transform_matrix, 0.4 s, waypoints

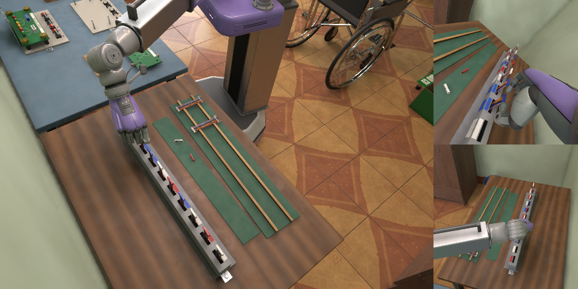R 587 574 909, 1 5 -100, -10 99 5, 10, tips 18 27 104, 18 68 106, 6 36 87, -8 32 78, -18 32 70. Base. Camera 649 1097 1593, -30 -50 -81, -90 43 7
matrix: -0.995 -0.100 0.009 0.587 -0.100 0.994 0.052 0.574 -0.014 0.051 -0.999 0.909; gripper: 0.010; thumb: 0.018 0.027 0.104; index: 0.018 0.068 0.106; middle: 0.006 0.036 0.087; ring: -0.008 0.032 0.078; little: -0.018 0.032 0.070
base: 0.000 0.000 0.000

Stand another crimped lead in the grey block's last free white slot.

matrix: -0.992 -0.106 -0.071 0.550 -0.109 0.994 0.032 0.566 0.067 0.040 -0.997 0.920; gripper: 0.006; thumb: 0.018 0.029 0.104; index: 0.018 0.065 0.105; middle: 0.006 0.036 0.086; ring: -0.008 0.031 0.077
